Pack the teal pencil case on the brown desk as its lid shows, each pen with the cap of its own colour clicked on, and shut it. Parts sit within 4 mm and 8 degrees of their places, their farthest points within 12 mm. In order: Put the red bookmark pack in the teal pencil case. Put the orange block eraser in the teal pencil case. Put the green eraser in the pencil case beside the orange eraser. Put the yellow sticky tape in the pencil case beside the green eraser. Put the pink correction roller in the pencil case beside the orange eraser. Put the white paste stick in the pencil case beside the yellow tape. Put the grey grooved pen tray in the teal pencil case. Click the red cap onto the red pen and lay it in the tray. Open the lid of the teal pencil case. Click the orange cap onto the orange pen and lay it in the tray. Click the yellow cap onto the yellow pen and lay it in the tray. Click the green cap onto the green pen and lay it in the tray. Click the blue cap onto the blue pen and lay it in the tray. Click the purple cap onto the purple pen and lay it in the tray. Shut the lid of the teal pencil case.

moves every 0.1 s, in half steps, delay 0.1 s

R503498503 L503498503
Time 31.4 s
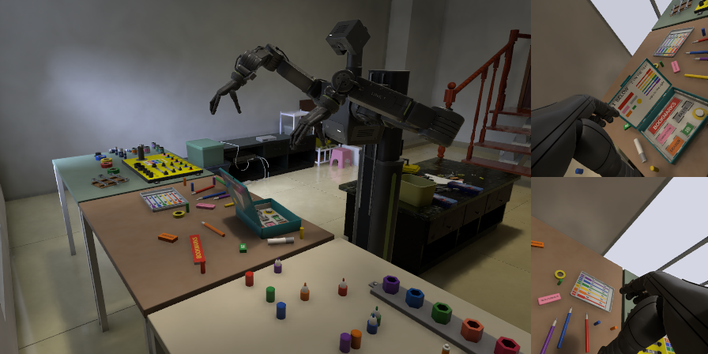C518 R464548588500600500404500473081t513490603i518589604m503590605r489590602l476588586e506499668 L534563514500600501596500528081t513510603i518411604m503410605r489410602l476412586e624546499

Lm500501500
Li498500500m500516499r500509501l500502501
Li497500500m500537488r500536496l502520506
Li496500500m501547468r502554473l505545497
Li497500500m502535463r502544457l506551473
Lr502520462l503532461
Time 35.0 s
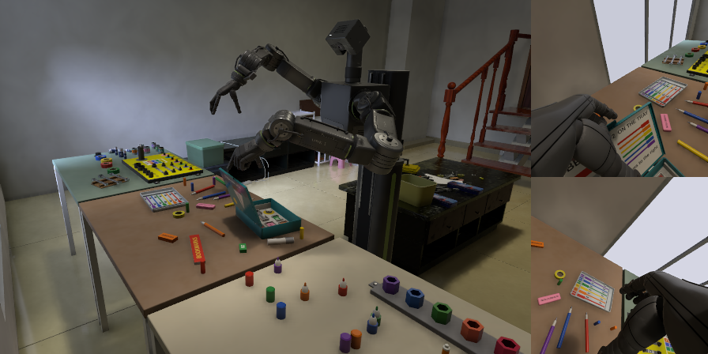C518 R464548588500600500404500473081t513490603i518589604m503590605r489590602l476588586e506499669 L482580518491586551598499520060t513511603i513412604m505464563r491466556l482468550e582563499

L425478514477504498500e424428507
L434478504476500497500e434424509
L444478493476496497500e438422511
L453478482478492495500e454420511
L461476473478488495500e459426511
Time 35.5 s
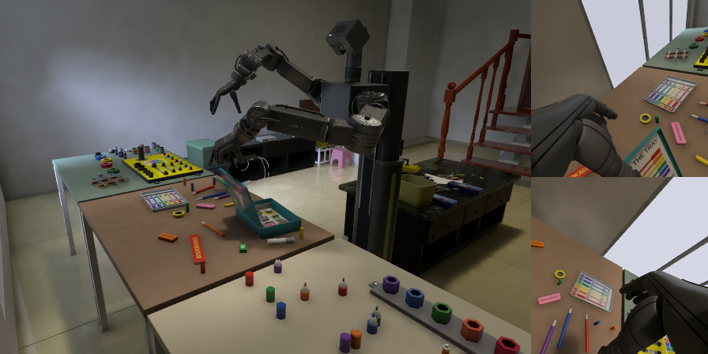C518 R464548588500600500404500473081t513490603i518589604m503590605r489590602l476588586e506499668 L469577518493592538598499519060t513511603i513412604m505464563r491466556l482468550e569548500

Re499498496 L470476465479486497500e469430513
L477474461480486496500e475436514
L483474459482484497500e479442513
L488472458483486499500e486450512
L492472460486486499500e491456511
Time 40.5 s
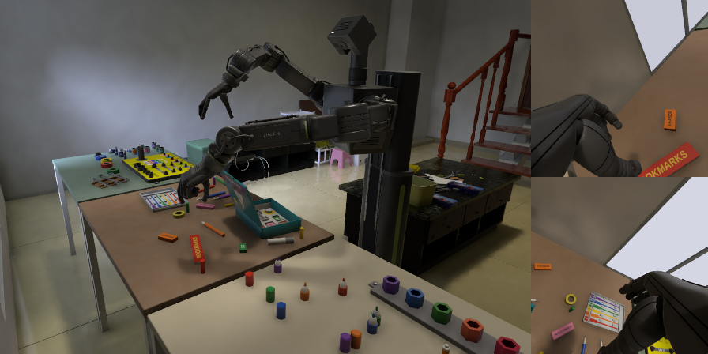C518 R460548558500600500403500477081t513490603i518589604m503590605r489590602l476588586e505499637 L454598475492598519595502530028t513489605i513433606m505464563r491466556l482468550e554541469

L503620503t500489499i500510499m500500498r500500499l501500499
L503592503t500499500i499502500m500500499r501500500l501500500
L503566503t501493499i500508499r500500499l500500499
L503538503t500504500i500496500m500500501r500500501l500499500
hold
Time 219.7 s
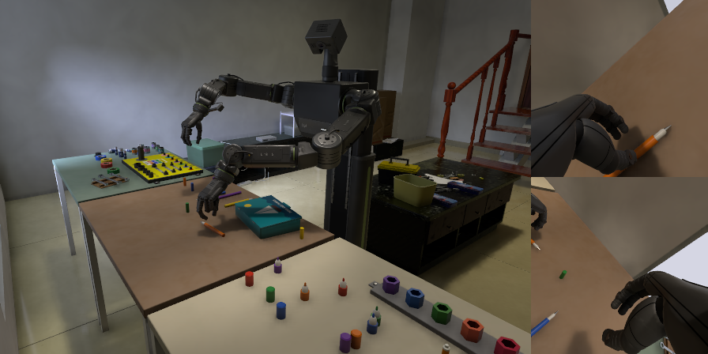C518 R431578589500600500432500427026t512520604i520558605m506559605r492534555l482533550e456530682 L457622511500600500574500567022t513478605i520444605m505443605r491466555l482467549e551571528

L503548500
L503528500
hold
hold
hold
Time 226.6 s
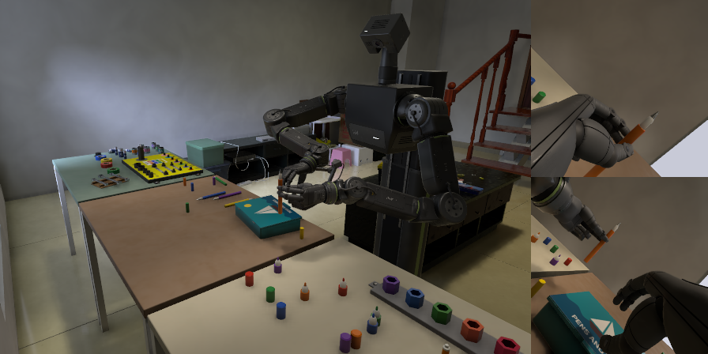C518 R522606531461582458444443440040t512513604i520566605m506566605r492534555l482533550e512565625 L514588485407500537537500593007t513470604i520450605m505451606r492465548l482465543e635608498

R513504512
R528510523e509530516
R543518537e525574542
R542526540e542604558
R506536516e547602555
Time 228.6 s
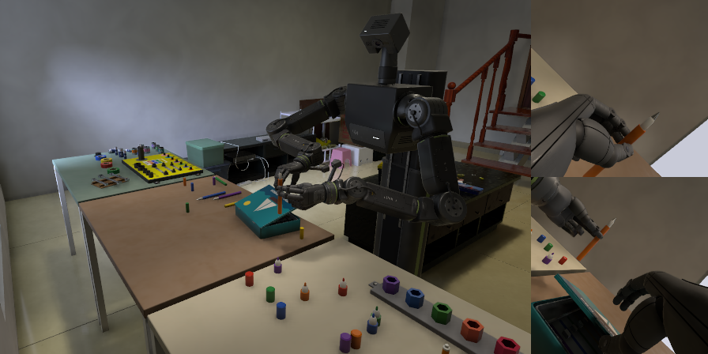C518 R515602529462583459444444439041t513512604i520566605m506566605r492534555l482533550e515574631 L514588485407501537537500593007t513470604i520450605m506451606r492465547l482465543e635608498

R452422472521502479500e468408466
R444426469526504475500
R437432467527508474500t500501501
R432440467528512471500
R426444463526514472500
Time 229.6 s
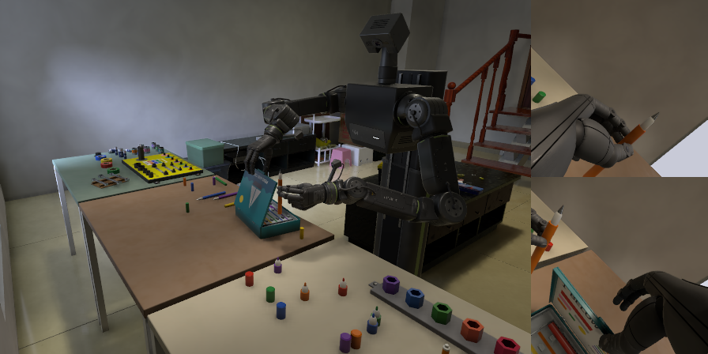C518 R496587519485598487427480435039t513514605i520566605m506566605r492534555l482533550e510552616 L514588485407501537537500593007t513470604i520450605m506451606r492465547l482465543e635608498

R434502470508510491500t500499500e511486451
R423492463511514488500
R421492463511516485500
R426496466511514485500
R437502473510510487500
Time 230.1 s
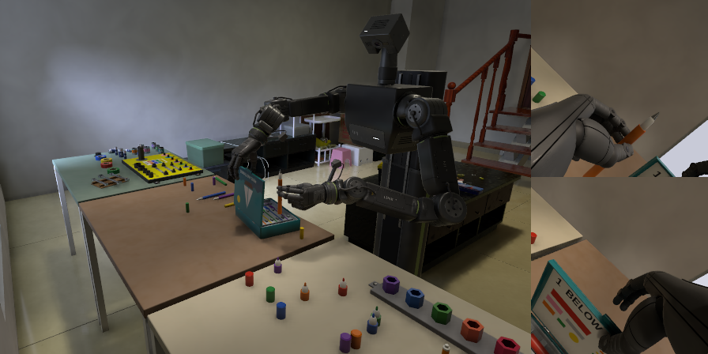C518 R482587512493600495420491440041t513512605i520566605m506566605r492534555l482533550e513549605 L514588485407501537537500593007t513470604i520450605m506451606r492465547l482465543e635608498

R449506478508506491500
R457508481506504492500
R462510483505502493500
R464510483 Lt502486495r500499500
R470512486
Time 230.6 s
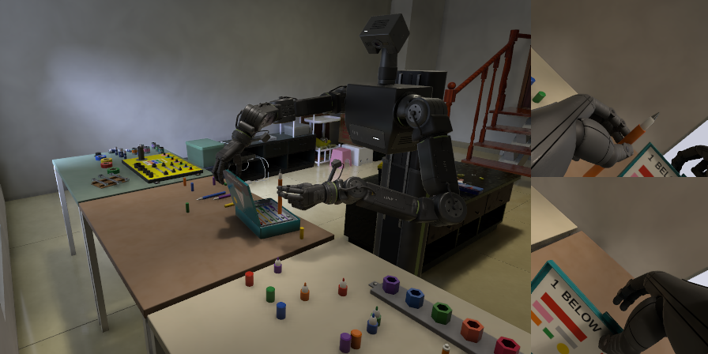C518 R473589508500600500418500442040t513513605i520566605m506566605r492534555l482533550e519548593 L514588485407501537537500593007t513470604i520450605m506451606r492464547l482465543e635608498

R479508491500500500500
hold
hold
hold
hold
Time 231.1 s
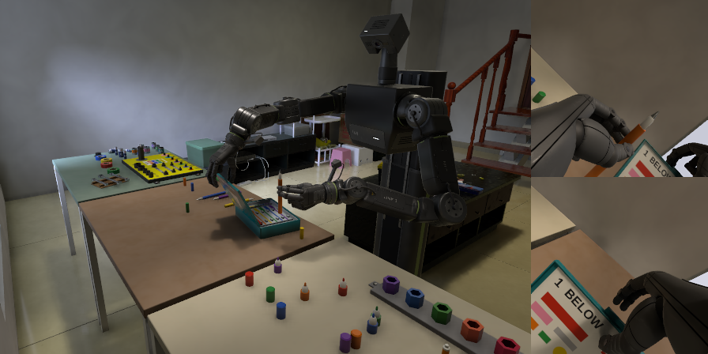C518 R470590506500600500418500442040t513513605i520566605m506566605r492534555l482533550e522548589 L514588485407501537537500593007t514470605i520450605m506451606r492464547l482465543e635608498

hold
hold
hold
hold
R502498506
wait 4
R498484501t500506500i500495500m500495500e505484490
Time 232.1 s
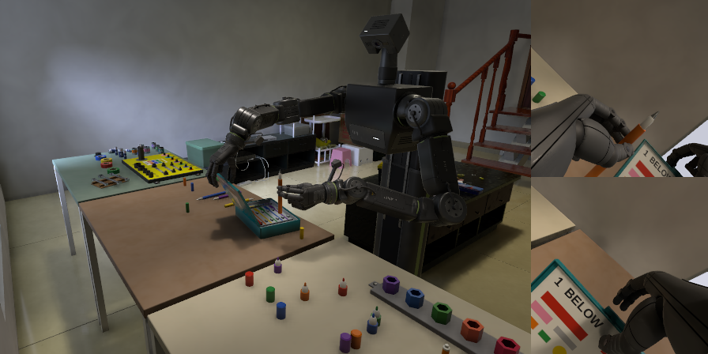C518 R470590507500600500418500442040t513513605i520566605m506566605r492534555l482533550e521548589 L514588485407501537537500593007t514470605i520450605m506451606r492464547l482465543e635608498

R497466500e507472486
R492442497m500495500e514460477
R490428495t500505500i500496500m500495500e522452468
R494434511500504500500t500505500i500496500m500495500e503462492
R498452528500506500500i500496500
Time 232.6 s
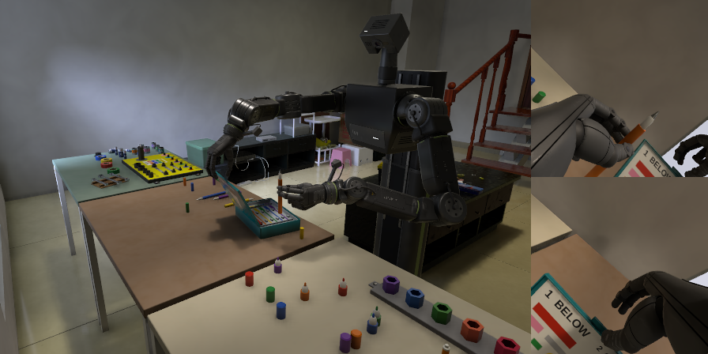C518 R469581506500600500418500443025t513521605i520559605m506558605r492534555l482533550e523541586 L514588485407500537537500593007t514470605i520450605m506451606r492464547l482465543e635608498

R504478544t501510498i499496500m499496499r500500499
R507500544500506500500t500501499i500499500m500499500r500499500
R507508533t500499500
Rr500500501
R505502509
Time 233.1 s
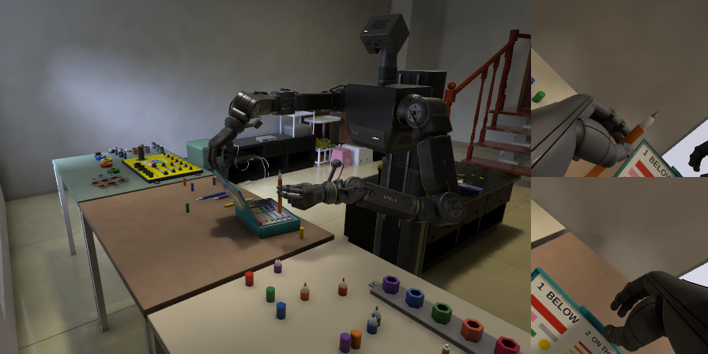C518 R469579512500600500416500446020t513524604i520556605m506555605r492533555l482533550e518541595 L514588485407501537537500593007t514470605i520450605m506451606r492464547l482465543e635608498

hold
Rt500499500
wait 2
B501495500
B502486500
B502476500
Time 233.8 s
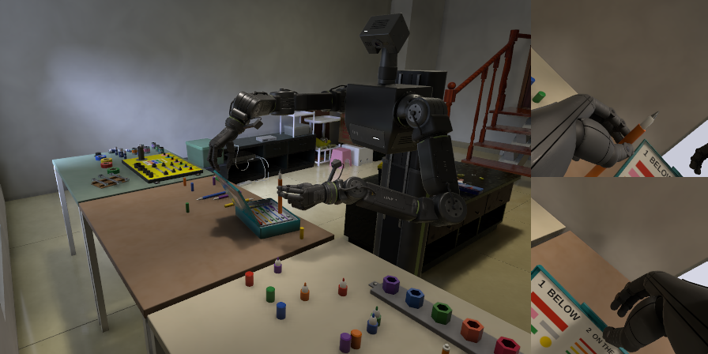C518 R469579513500600500416500446021t513522604i520556605m506556605r492534556l482533550e516541598 L514588485407500537537500593007t514470605i520450605m506451606r492464547l482465543e634608500

B503466499
B504457499
B506449500
B506443500
B507437499
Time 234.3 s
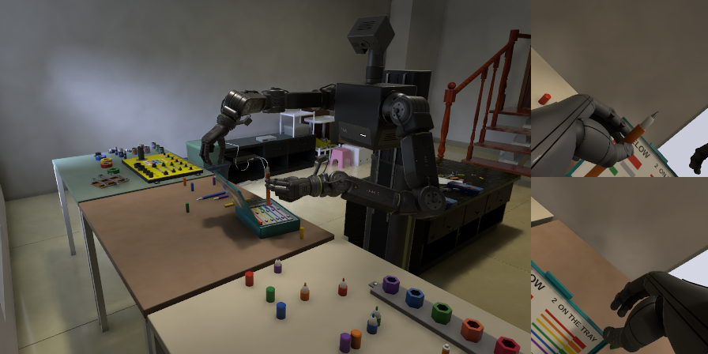C518 R456579534500600500416500446021t513522604i520556605m506556605r492534556l482533550e504541618 L501588507407501537537500593007t514470605i520450605m506451606r492464547l482465543e622608519

B507433499
B508430499
B507429499
B507429499
B507430499
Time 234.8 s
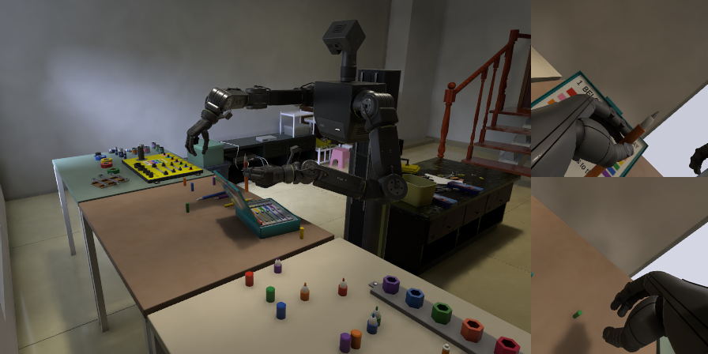C518 R439579563500600500416500446021t513522604i520556605m506556605r492534556l482533550e485541649 L483588535407501537537500593007t514470605i520450605m506451606r492464547l482465543e603608550

Lt500486495i499506498m498509495 B508433499
B507438499
B506444499
Lm500507497 B505451499
B504460499
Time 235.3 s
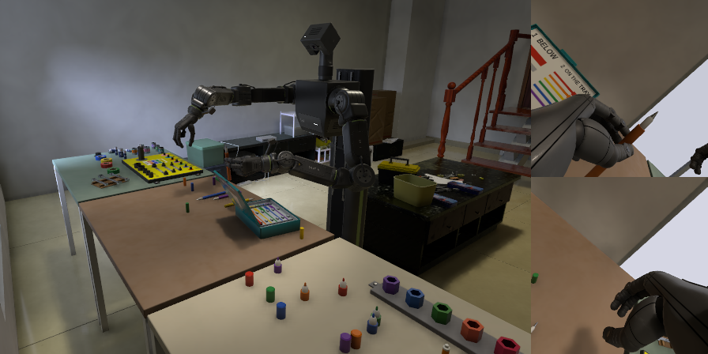C518 R421579591500600500416500446021t513522604i520556605m506556605r492534556l482533550e469541676 L466588564407501538538500593007t513470605i520450605m504452605r492464547l482465543e586608577

B503469500
B502478500
B501488500
hold
hold
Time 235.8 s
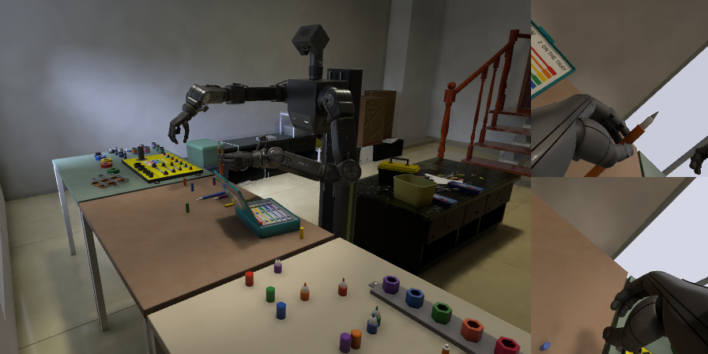C518 R415579603500600500416500446021t513522604i520556605m506556605r492534556l482533550e464541685 L459588575407501538538500593007t513470605i520450605m505451605r492464547l482465543e581608586

hold
hold
hold
R499512511 L496506514
R500528516500502500500 L491518526
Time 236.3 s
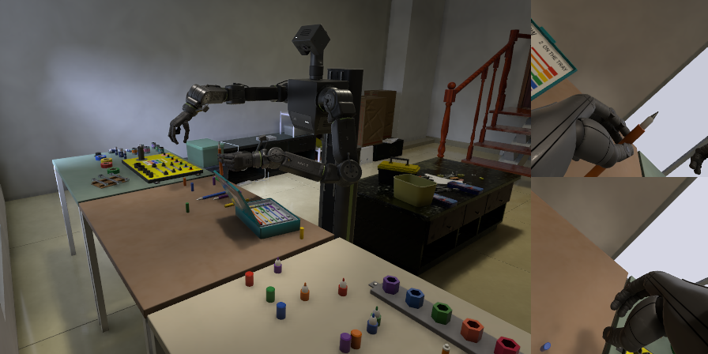C518 R415579602500600500416500446021t513522604i520556605m506556605r492534556l482533550e464541685 L460588574407501538538500593007t513470605i520450605m505451605r492464547l482465543e581608586

R498556525500506500500 L485536547
R494580536500510500500 L477550565
R492604549500512500500 L473560576
R492622555500512500500 L472560577
R494622555500512500500e491558545 L477552568
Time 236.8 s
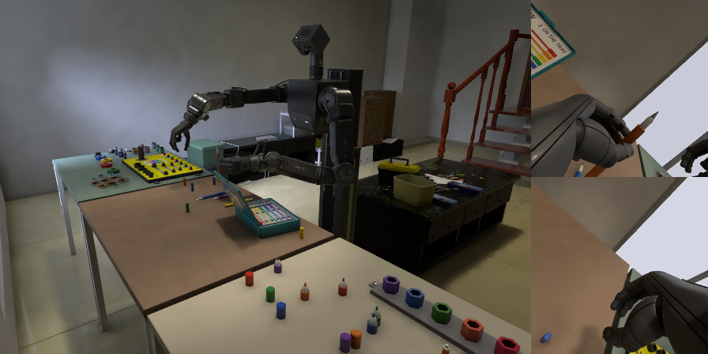C518 R414593607500600500413500451021t513522604i520556605m506556605r492534556l482533550e461549691 L456596584407500538538500593007t513470605i520450605m505451605r492464547l482465543e577614599

R495612549498510501500 L482538553
R497586539498508501500 L491524532
R498562528500506500500 L496510517
R500536516
hold
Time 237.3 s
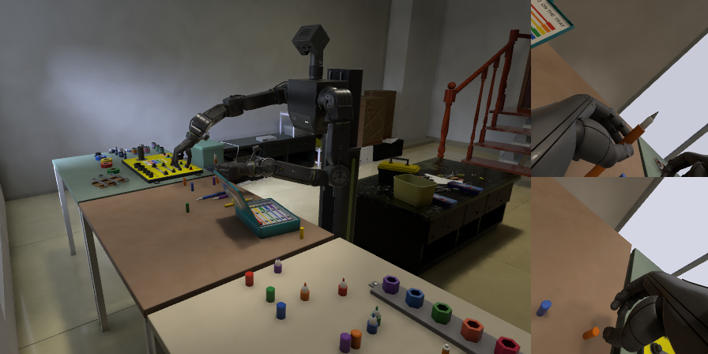C518 R413611615500600500410500456021t513522604i520556605m506556605r492534556l482533550e460557697 L453603592407500538538500593007t513470605i520450605m505451605r492464547l482465543e575617608

hold
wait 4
L502498499
R502498499
hold
hold
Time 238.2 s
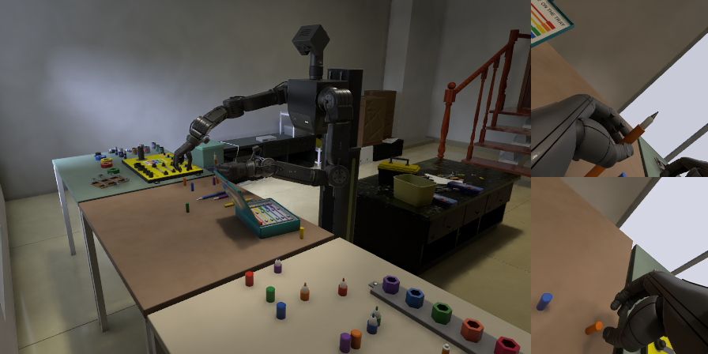C518 R413613616500600500410500456021t513522604i520556605m506556605r492534556l482533550e461558696 L453603592407501538538500593007t513470605i520450605m505451605r492464547l482465543e575617607

hold
Lt499486495
hold
hold
R503512503
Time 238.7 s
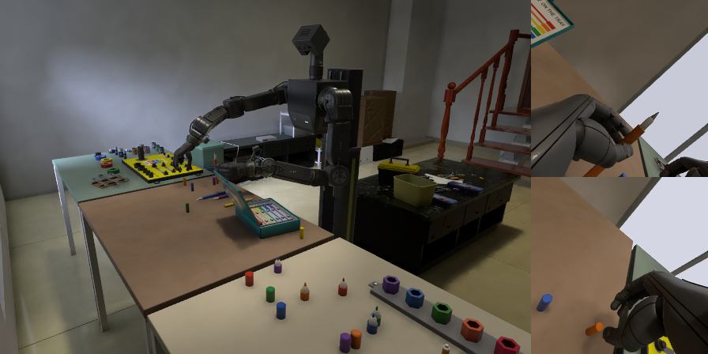C518 R413613615500600500410500456021t513522604i520556605m506556605r492534556l482533550e461558696 L453603592407501538538500593007t512470604i520450605m505451605r492464547l482465543e575617607

R503528503
R503548503
R503560503
R503558503
R503548503
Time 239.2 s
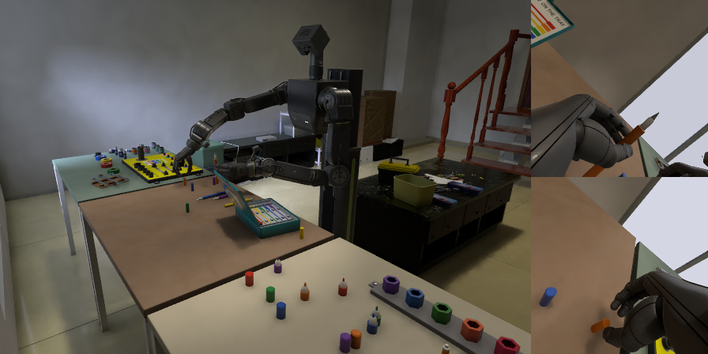C518 R413620615500600500410500456021t513522604i520556605m506556605r492534556l482533550e462562695 L453603592407501538538500593007t512470604i520450605m505451605r492464547l482465543e575617607

R501528502
R501514502
hold
hold
hold
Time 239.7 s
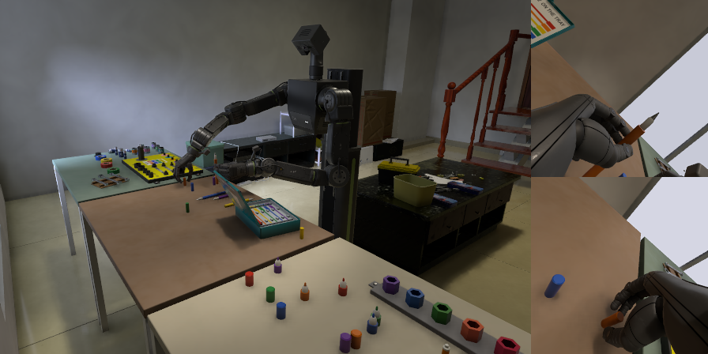C518 R413625616500600500410500456021t513522604i520556605m506556605r492534556l482533550e463564694 L453603592407501538538500593007t512470604i520450605m505451605r492464547l482465543e575617607

Rt500503500i500498500m500498500
Rt500505500i500496500m500495500
Ri500496500
Rt500504500i500496500m500495500
Rt500504500i500496500m500495500
Rt500504500i500496500m500495500 Lt501486495
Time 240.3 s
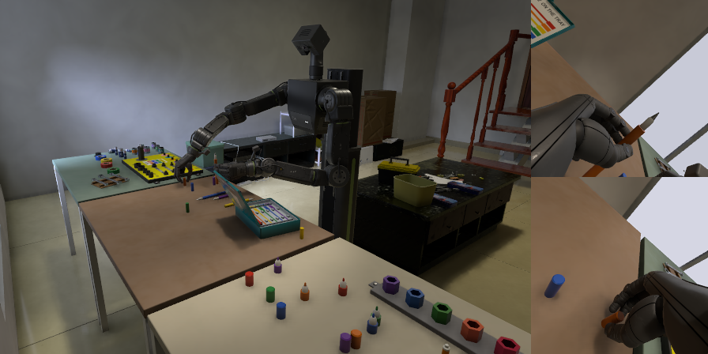C518 R413625616500600500410500456009t513528604i520551605m506549605r492534556l482533550e463564694 L453603592407501538538500593007t512470604i520450605m505451605r492464547l482465543e575617607

Rt500504500i500495500m500495500
Rt500499500i500495500m499500500
Rt500504499i500499500m499498499
Rt501509497i499498499m499497498r500500498l501500499
R503496503t501508498i499500499l501500498 L500498503
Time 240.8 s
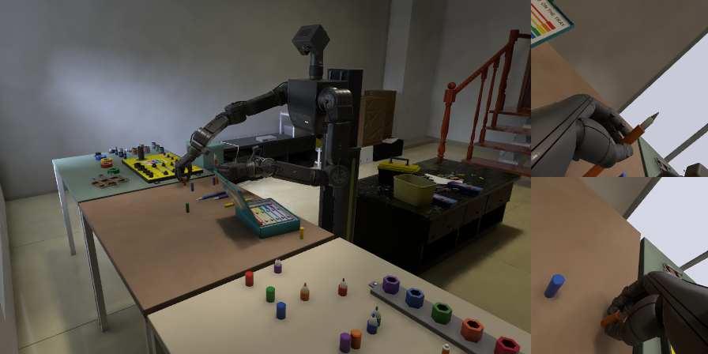C518 R413625616500600500410500456005t513529605i520548606m505546605r492534555l482533549e463564694 L453603592407501538538500593007t512470604i520450605m505451605r492464547l482465543e575617607

R503484503t500507498i499497499m500497499r500500497 L496500514
R501466502l500500498 L489502528
R501442502500496500500t500505499r500500498l500500498e488468510 L481506548
R506422500500492500500r500500498e484458519 L476512561
R526402493500484500500e481452524 L479526550
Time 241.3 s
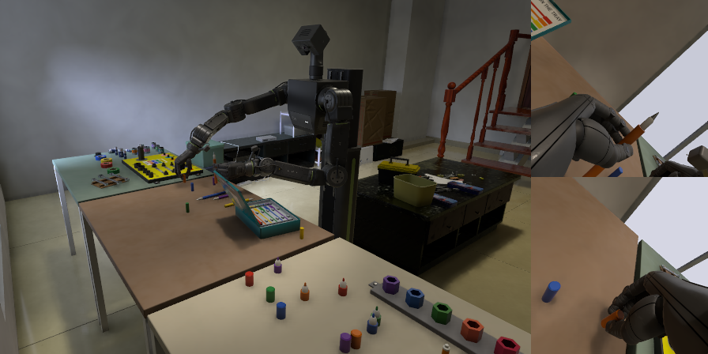C518 R413618615500600500411500455005t513530605i520549606m505546605r492534552l482533546e461560696 L450604597407500538538500593007t512470604i520450605m505451605r492464547l482465543e572618613

R551386485500478500500e480444523 L489542530
R577378473500474500500 L498548513
R592376466500472500500t500507498r500501499l500501499 L503544503
R605380460500472500500t500508497i499495498 L503530500
R611386460499472498500m500496498r500501498l500501499
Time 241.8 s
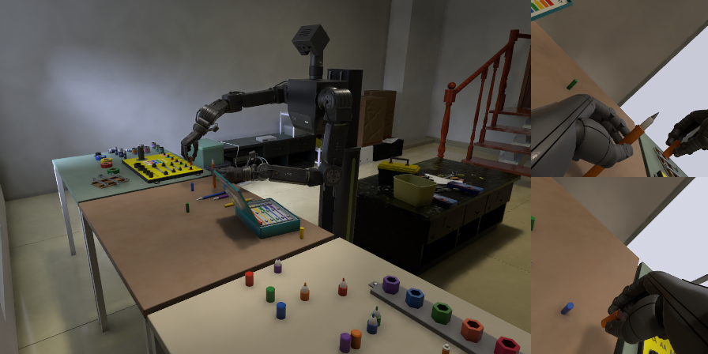C518 R426596611499600500419499441004t513530605i520549606m505546605r492534551l482534545e458550700 L449612601407500538538501593007t512470604i520450605m505451605r492464547l482465543e571619620

R612400459499472498500l500501499e501446483
R606418461502472499500t501508498e506440479
R593458467502470499500m500497499r500501499l500500499e506454482
R573498474502472499500
R545528485500478497500t501507498i499496499
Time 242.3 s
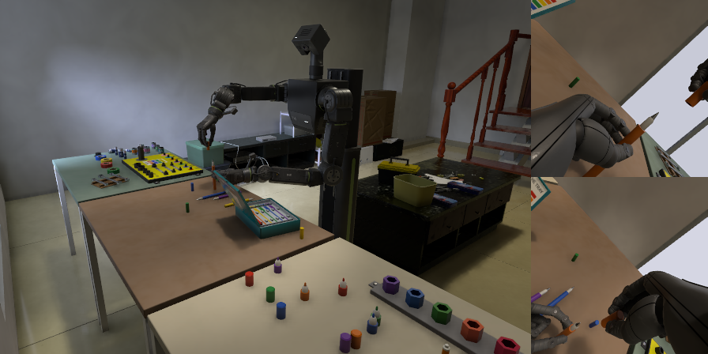C518 R445583603500600500432500427004t513530605i520548605m505546605r492535549l482535544e459541697 L449613601407500538538500593007t513470604i520450605m505451605r492464547l482465543e571619621

R520538493t500506498i499497499m500498499
R507530499r500500501l500500501
hold
hold
hold
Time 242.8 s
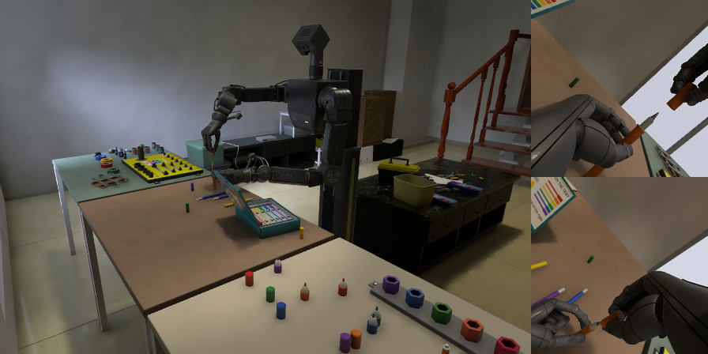C518 R448588602501600500436500423005t513530605i520549606m505546605r492536549l482534545e459543696 L449613601407501538538500593007t513470604i520450605m505451605r492464547l482465543e571619621

hold
R499508498495500504500 L500500500498500501500
R497518497492500507500 L500500500497500503500
R497526497492500507500 L497500500495500504500
R499528498494500505500 L498500501495500504500
R500528500
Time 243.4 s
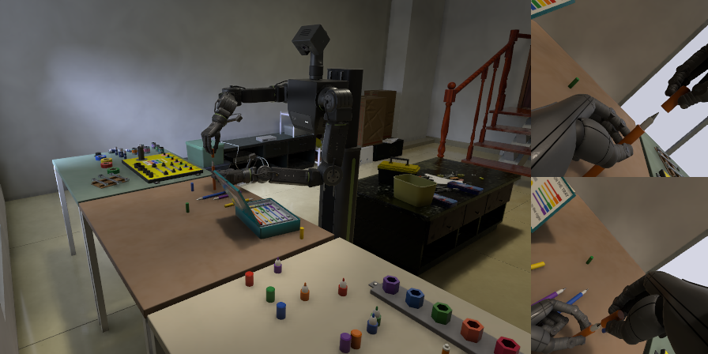C518 R447591602498600497436496423005t513530605i520549606m505546605r492536550l482534545e459546697 L448613601407500538538502593007t513470604i520450605m505451605r492464547l482465543e570619621

R500526500 L501500502
R501526502 L501500502498500501500
R501526502
R501522502
R501518502
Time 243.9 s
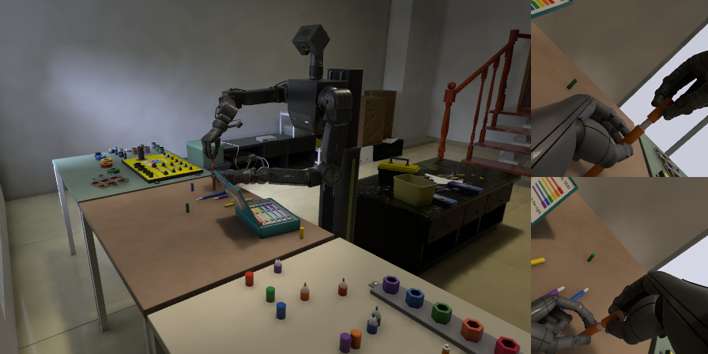C518 R447596602497600496436495424005t513530605i520549606m505546605r492536550l482534545e459549697 L448613601407499538538504592007t513470604i520450605m505451605r492464547l482465543e570619622

hold
R503506500
hold
Lt502486495i499507497
hold
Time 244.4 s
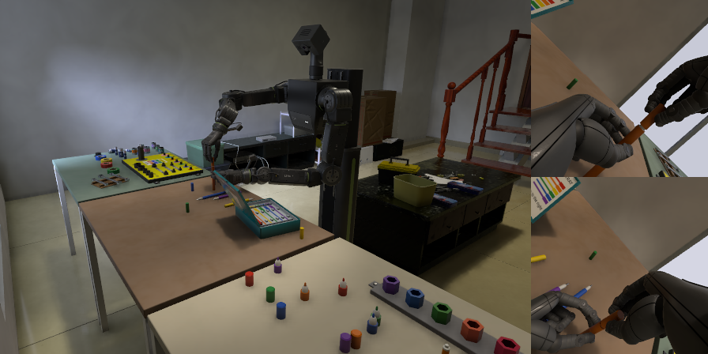C518 R447598601497600496436495423005t513530605i520549606m505546605r492536550l482534545e459550697 L448613601407499538538504592007t513470604i520450605m505451605r492464547l482465543e570619622

hold
Rt500503499i500498499m500499499
Rt500499500i500499500m500499500
Ri500501500m500501500
Rt500499500i500502500m500502500
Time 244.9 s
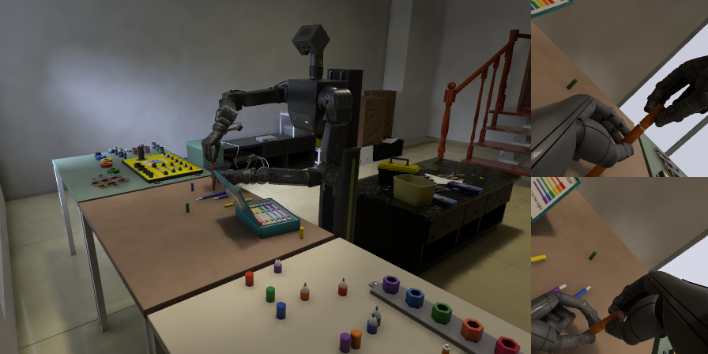C518 R447598601497600496436495423006t513529605i520549606m505546606r492536550l482534545e459550697 L448613601407499538538504592007t513470605i520450605m505451605r492464547l482465543e570619622

Rt500498500i500503500m500503500
Rt500497500i500503500m500503500
Rt500492500i500508500m500510500r500500502l500500501
Rm500510500l500500502
Rm500507500l501499504
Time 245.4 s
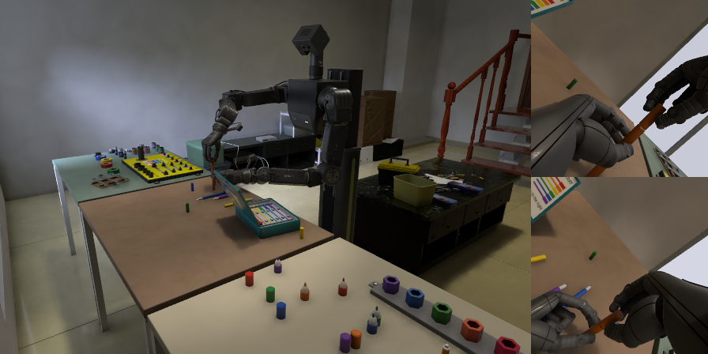C518 R447598601497600496436495423019t513523605i520556606m505554605r492535551l481534545e459550697 L448613601407499538538504592007t513470605i520450605m505451605r492464547l482465543e570619622

Rr500500502l501498503
hold
Rl500500501
R501492502r499500501l500500501
R501478502l500500501
R500464500502500499500r500500501e499474496
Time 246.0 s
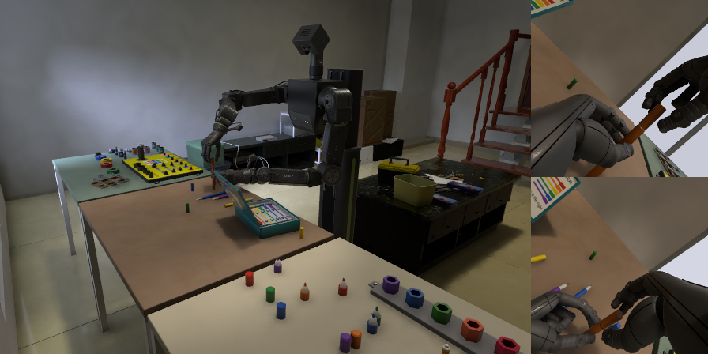C518 R447598601497600496436495423026t513520605i520559606m505558605r492535553l482533549e459550697 L448613601407499538538504592007t513470605i520450605m505451605r492464547l482465543e570619622

R498454494503500497500r500499501
R491458487506500495500
R483470477509500495500
R483486477510500494500r500499501
R487500482
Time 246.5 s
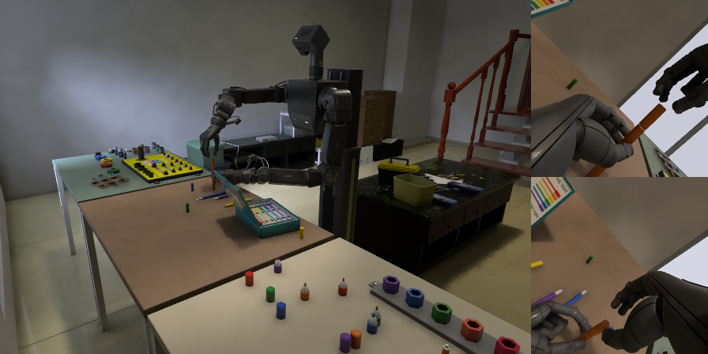C518 R445591599500600499436499423026t513520605i520559606m505558605r491534554l482533550e460545693 L448613601407499538538504592007t513470605i520450605m505451605r492464547l482465543e570619622

R494510490
R499516496
R500518500
R501518502500500500500
R501518502
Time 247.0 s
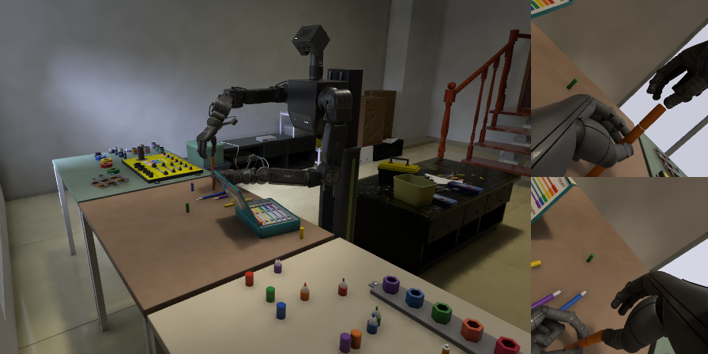C518 R444593597501600502436502423026t513520605i520559606m505558605r491534555l482533550e461546690 L448613601407499538538504592007t513470605i520450605m505451605r492464547l482465543e570619622

R501522502
R501524502
Rt500501500
hold
hold
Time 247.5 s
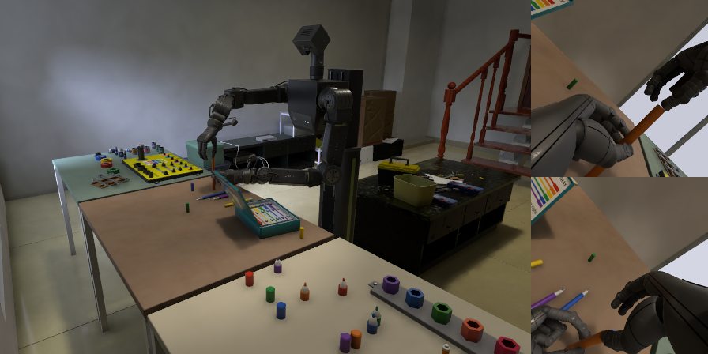C518 R444594597502600502436503423027t512519604i520559606m505558605r491534555l482533550e462547690 L448613601407499538538504592007t513470604i520450605m505451605r492464547l482465543e570619622

R497504503
R498486501
R499458498t501502501
R502432499 L503494500
R497416518497506503500t501500500e493454517 L504480502
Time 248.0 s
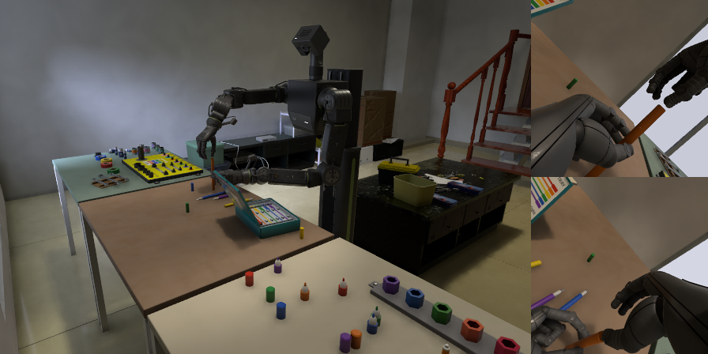C518 R443590597502600502436503423025t513521605i520559606m505558605r491534555l482533550e461544690 L448613601407499538538504592007t513470605i520450605m505451605r492464547l482465543e570619622

R490418543498512501500t500499500 L504464502499502498500
R472436584498516501500 L500458500491510487500e505486411
R459458617498518501500 L496458501483518475500e504470349
R448478645498518501500 L491464508470530460500
R443488657500516500500 L489470515461536452500
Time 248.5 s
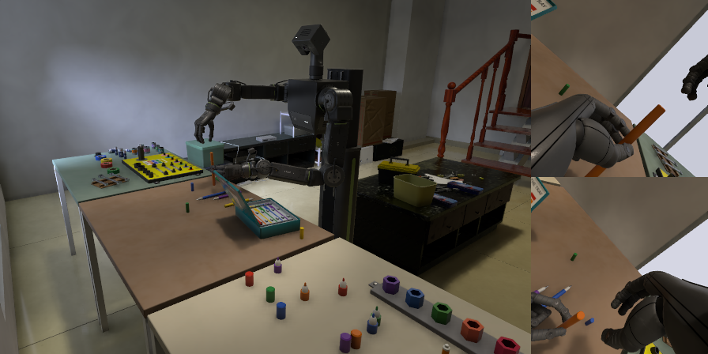C518 R438578612501600500429501430026t513520605i520559606m505558605r491534555l482533550e457538704 L447606601411511545545506589007t513470605i520450605m505451605r492464547l482465543e571616604

R442496666500516500500e486502649 L486476523451542447500e473428343
R441500667500514500500e497502650 L484480527446544446500t500486495i499506498e429372326
R442502669500514500500e509504648 L480478535442546447500
R442502666500514500500e519504642 L479478537437546451500
R446502655500514500500 L479482534434544457500
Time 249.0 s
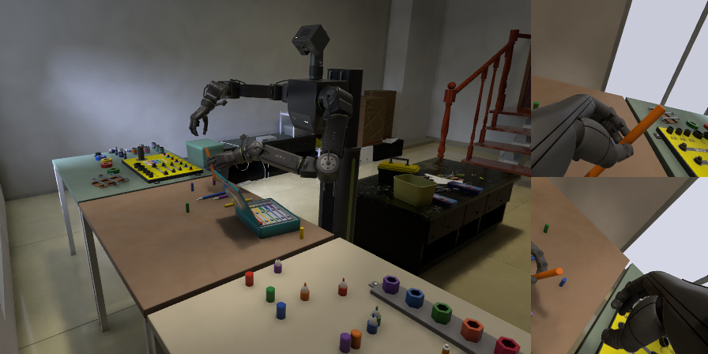C518 R426578644500600500422500437026t513520605i520559606m505558605r491534555l482533550e456539734 L444603608437555554571514569007t513470604i520450605m505451605r492464547l482465543e558594572

R453500638501512502500 L477482538430544462500
R463496611501510502500 L479480540434542470500
R474496580 L480482535441538477500
R485496547502504499500 L485484529453530482500
R494498524 L489488520467522489500
